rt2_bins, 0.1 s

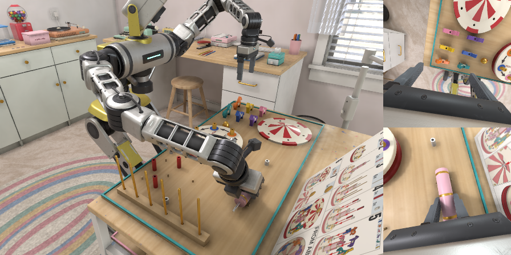R 625 -225 28, 10 53 -84, 99 -1 10, 31. L 384 269 185, 0 0 -100, 0 -100 0, 110. Base. Camera 793 -739 527, -49 72 -50, 83 56 0

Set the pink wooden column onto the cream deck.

0 128 128 139 128 128 128 202 128 128 128 128 128 128 0 128 128 128
